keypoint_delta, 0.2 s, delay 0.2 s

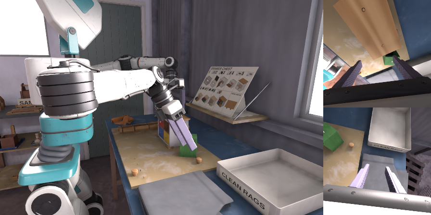R 89 265 599, 47 88 2, 33 -15 -93, 55. L 55 229 957, 1 94 -34, 100 0 1, 106. Base. Camera 448, 0 22 98, 100 0 0

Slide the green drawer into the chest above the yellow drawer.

R499500499 L500500500500500499500500500 B556495406
